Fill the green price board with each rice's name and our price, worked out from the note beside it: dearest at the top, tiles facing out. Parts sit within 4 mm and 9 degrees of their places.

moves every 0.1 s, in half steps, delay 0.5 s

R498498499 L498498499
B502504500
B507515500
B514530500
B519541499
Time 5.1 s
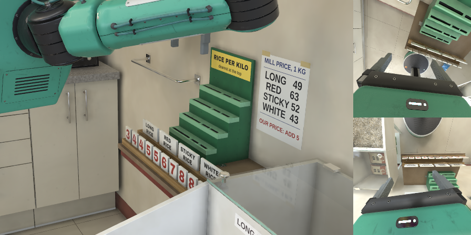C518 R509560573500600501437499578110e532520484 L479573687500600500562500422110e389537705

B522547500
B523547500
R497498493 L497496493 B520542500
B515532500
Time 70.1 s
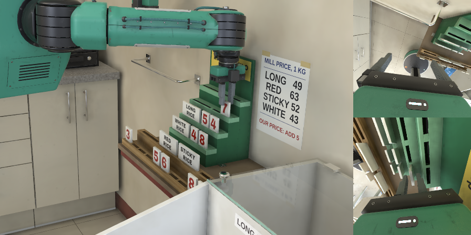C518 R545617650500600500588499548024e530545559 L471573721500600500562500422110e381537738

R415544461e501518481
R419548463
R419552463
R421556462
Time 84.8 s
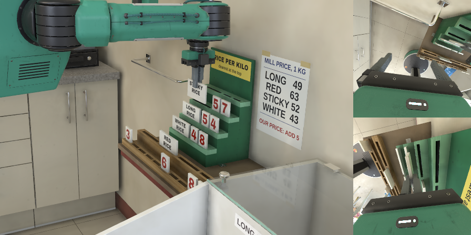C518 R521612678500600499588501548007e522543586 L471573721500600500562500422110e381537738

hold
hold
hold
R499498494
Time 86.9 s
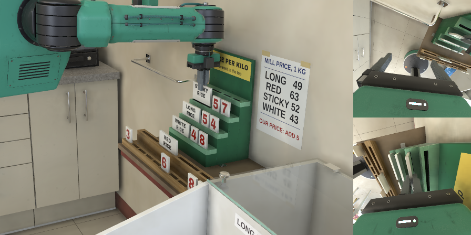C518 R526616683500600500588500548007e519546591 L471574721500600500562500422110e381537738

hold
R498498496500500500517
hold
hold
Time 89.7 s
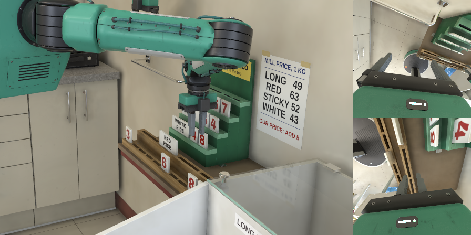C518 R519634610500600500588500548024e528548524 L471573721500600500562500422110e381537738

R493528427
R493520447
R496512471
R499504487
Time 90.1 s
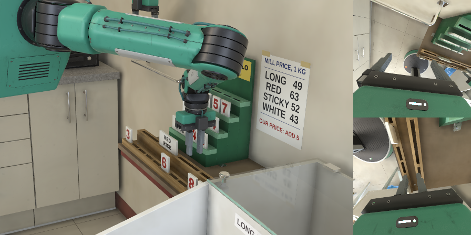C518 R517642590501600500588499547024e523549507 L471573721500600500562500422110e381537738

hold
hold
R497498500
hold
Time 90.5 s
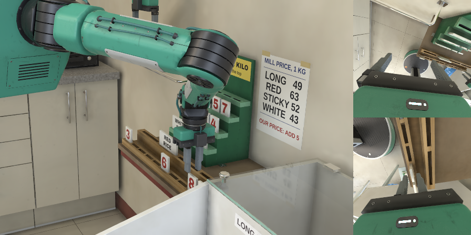C518 R516648576500600500588500547024e516550493 L471573721500600500562500422110e381537738

hold
hold
R498498503
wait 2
R497498500
hold
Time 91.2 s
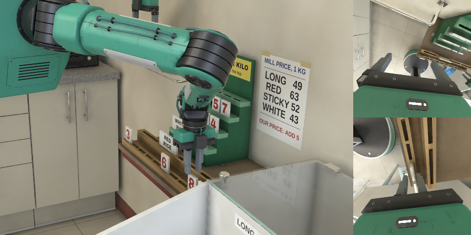C518 R516649575500600500588500547024e515550492 L471573721500600500562500422110e381537738

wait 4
R498514499
R498528499
R497526500
R497516500
R498510499
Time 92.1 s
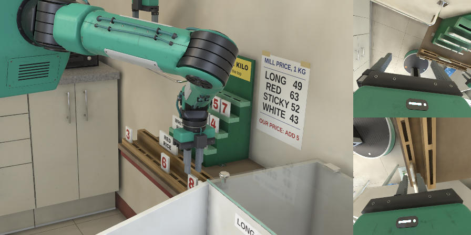C518 R516649575500600500588500547024e516550493 L471573721500600500562500422110e381537738

R498506499
hold
hold
R497498500500498500482
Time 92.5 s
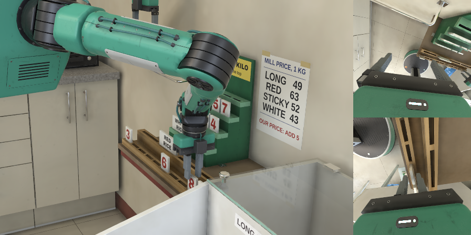C518 R516653575500600500588500547024e516552494 L471573721500600500562500422110e381537738

hold
hold
hold
hold
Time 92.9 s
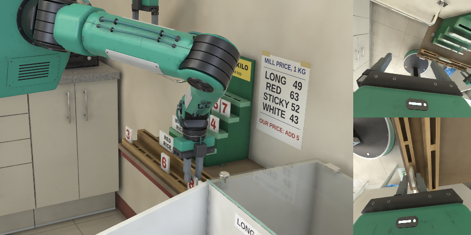C518 R516655575501600500588500547024e517553495 L471573721500600500562500422110e381537738

hold
R498482499
R498464499
R497442500e495478487
R499426504e495472487
R508418530502500497500
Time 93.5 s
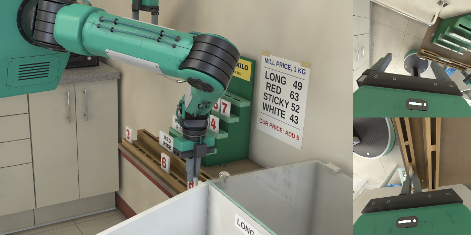C518 R516655575500600500588500548007e517553495 L471573721500600500562500422110e381537738

R514420556503500495500
R521426575503500492500
R525432586504500491500
R526438589506500492500
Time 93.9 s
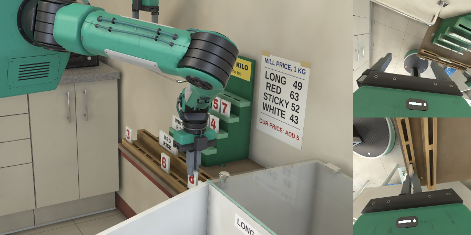C518 R516648575500600500588500548007e516550493 L471573721500600500562500422110e381537738

R527442587506500492500e533480574
R529444588504500491500e531478578
R531446592504500491500e528480585
R530450594506500492500e523482582
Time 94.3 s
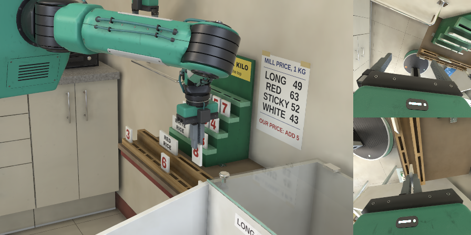C518 R519631586504600502588495548007e518546497 L471573721500600500562500422110e381537738

R532452591506500492500e518482579
R535452593507500490500
R536456591507500490500
R538460592
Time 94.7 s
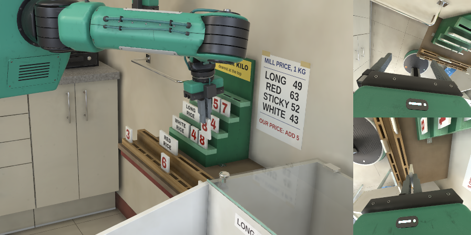C518 R526618605510599506587488548007e525542512 L471573721500600500562500422110e381537738

R542466590501500496500
R542474580
R538486565501500498500
R531496543e497500549
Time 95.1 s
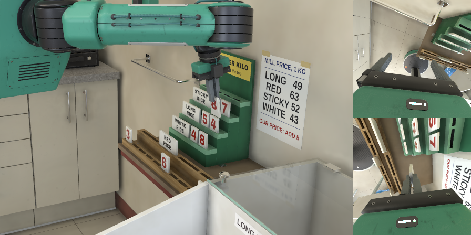C518 R533607626516598509586481547007e529537529 L471573721500600500562500422110e381537738

R523500523e498500535
R513502509
R506502502
R503500500
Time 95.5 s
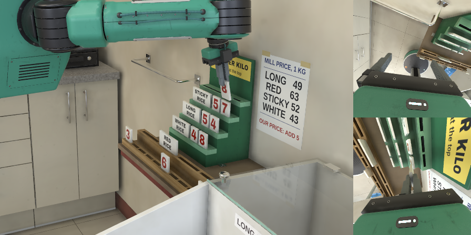C518 R543600646519598511586478547007e530535547 L471573721500600500562500422110e381537738

hold
hold
hold
hold
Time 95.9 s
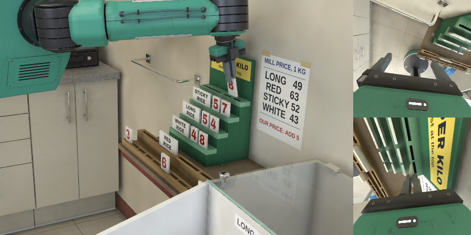C518 R548600653519597511586478547007e530535554 L471573721500600500562500422110e381537738

hold
hold
R498498496
hold
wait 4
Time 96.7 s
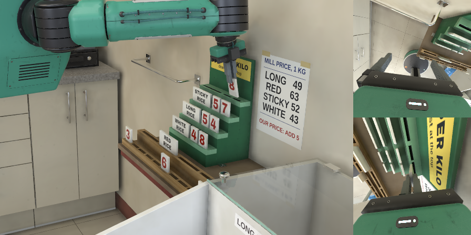C518 R549600653520597511585477547007e530535554 L471573721500600500562500422110e381537738

hold
R507504505
R513510509
R508510506
R503508502
R498512499500500500500
R498516496
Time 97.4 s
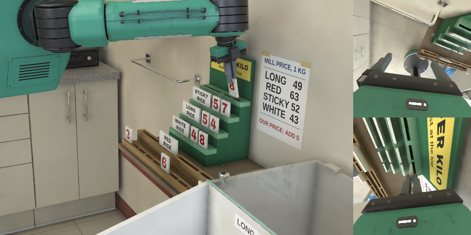C518 R549600653520597511585477547007e530535554 L471573721500600500562500422110e381537738

R500510497
hold
hold
R497498498
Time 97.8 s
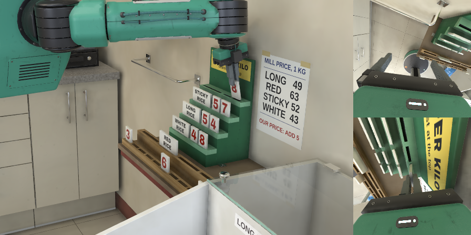C518 R551603655520597511586477547007e530537556 L471573721500600500562500422110e381537738

R497498498500500500507
hold
hold
hold
hold
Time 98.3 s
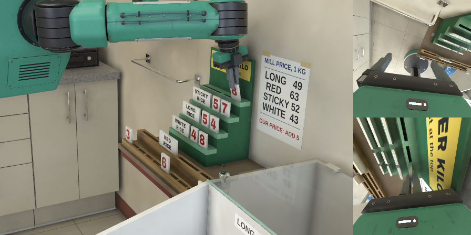C518 R551605654520597511585477547007e530538556 L471573721500600500562500422110e381537738

R502500501503500495500
R507502505507500490500
R508502503507500486500
R508502503507500486500
R507500505508500489500
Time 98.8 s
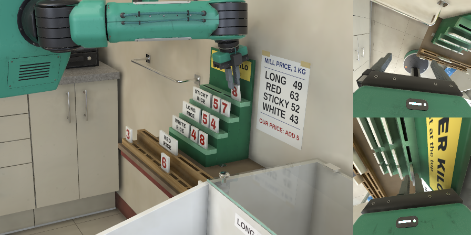C518 R551605654520597511585477547014e530538556 L471573721500600500562500422110e381537738

R505500503506500492500
hold
hold
hold
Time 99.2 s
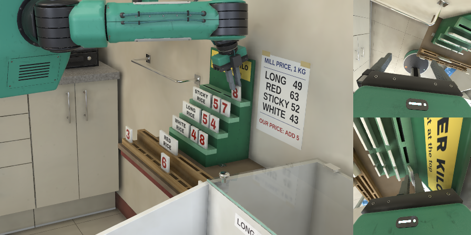C518 R553606655527595515583469546014e530538555 L471573721500600500562500422110e381537738

hold
R500476497501500498510
R495460494
R469480478499500502500
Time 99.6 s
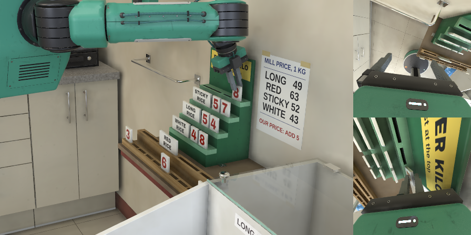C518 R554606656532593518582463544014e530539554 L471573721500600500562500422110e381537738

R443516460498500503500
R433538449495500507500e502508470
R430548446494500513500
R427552447491500516500
R427554447491500516500
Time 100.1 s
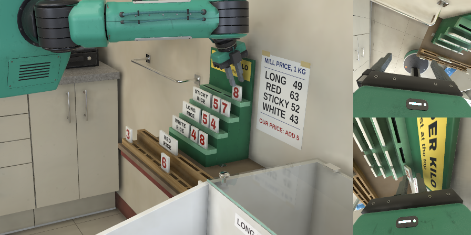C518 R553601655532593519581463544024e530537553 L471573721500600500562500422110e381537738

R427556447491500516500
R428556445491500516500
R430556446490500515500e499522487
R429558448490500515500e499524492
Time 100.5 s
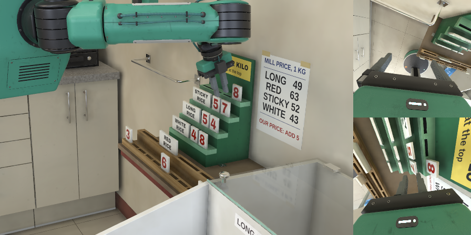C518 R538610645526595515584470546024e531538546 L471573721500600500562500422110e381538738

R431558449491500516500e498528489
R431558449491500516500
R432556450494500513500
R434556452495500511500
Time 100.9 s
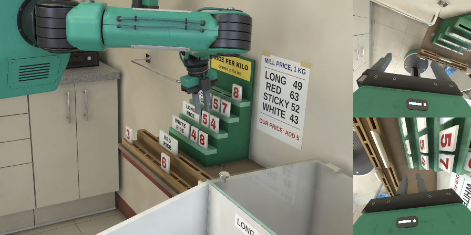C518 R523623633515599509586483547024e531544540 L471573721500600500562500422110e381538738

R440548456
R454538465
R467526477
R484514489
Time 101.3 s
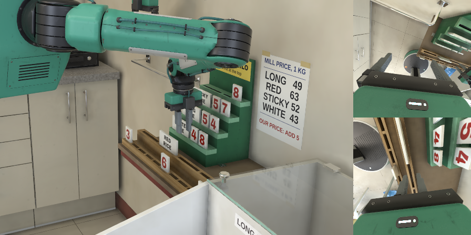C518 R508637622504600502588496548024e530550537 L471573721500600500562500422110e381537738

R493504495
hold
R498498499
hold
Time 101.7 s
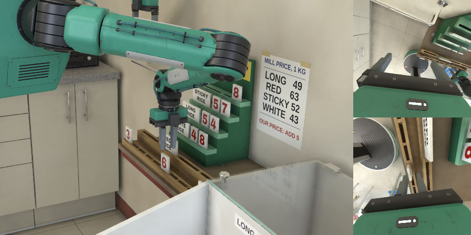C518 R496647613500600500588500548024e529557534 L471573721500600500562500422110e381537738

hold
hold
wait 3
R498514499e500502514
R500528500
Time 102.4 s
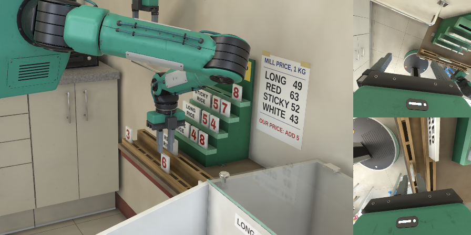C518 R495648613500600500588500548024e529558533 L471573721500600500562500422110e381537738

R500526500
R498518499
R497512498
R497506498
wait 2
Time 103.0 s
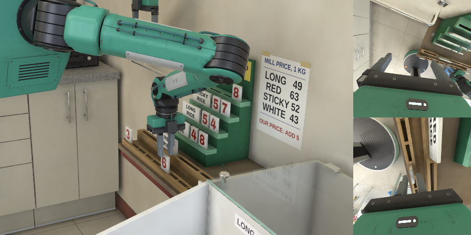C518 R495652613500600500588500548024e529559535 L471573721500600500562500422110e381537738

R498498499500500500482
hold
hold
hold
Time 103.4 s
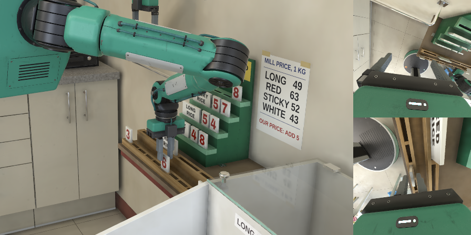C518 R495655613500600500588500548024e528561535 L471573721500600500562500422110e381537738

hold
hold
R498484499
R498464499
R500442500
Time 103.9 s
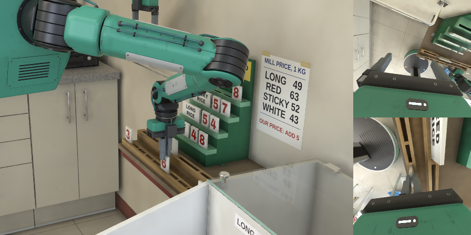C518 R495655613500600500588500548007e528561535 L471573721500600500562500422110e381537738

R502426504
R515416520501500496500
R531414539503500492500e506454519
R543420554504500491500e507456529
R549426563505500489500e506460533
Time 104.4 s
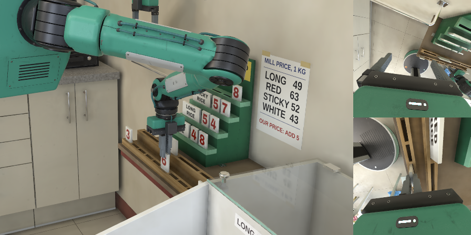C518 R495651613500600500588500548007e529559534 L471573721500600500562500422110e381537738

R550432564505500489500
R554434567507500490500
R557438569507500490500
R559440570507500490500
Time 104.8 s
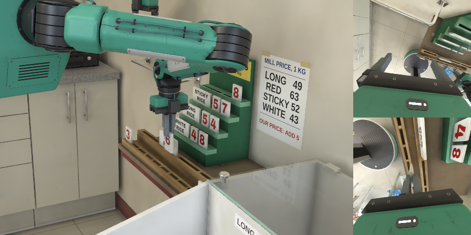C518 R499634617503600501588497548007e530550534 L471573721500600500562500422110e381537738

R560444571505500489500e498472552
R562448572504500491500
R565452572505500493500
R566458570505500493500
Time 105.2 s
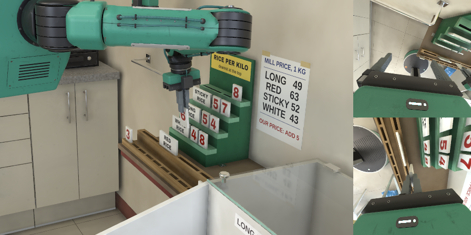C518 R511618632510599506587488548007e531542542 L471573721500600500562500422110e381537738

R561470562
R553482549
R542494534
R528502519
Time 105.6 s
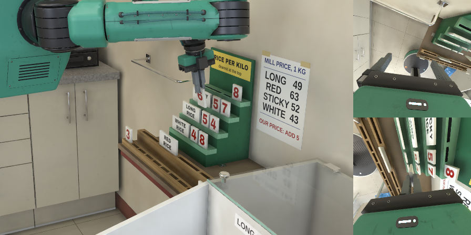C518 R524606648517598509586481547007e530537552 L471573721500600500562500422110e381537738

R515504510
R506500502
R501498498
hold
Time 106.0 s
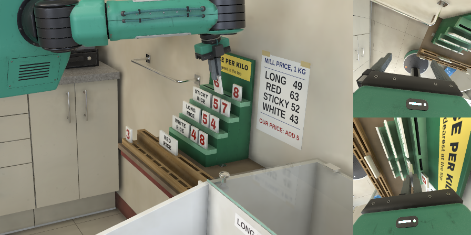C518 R538599662519598511586478547007e529535563 L471573721500600500562500422110e381537738

hold
R498500499
hold
hold
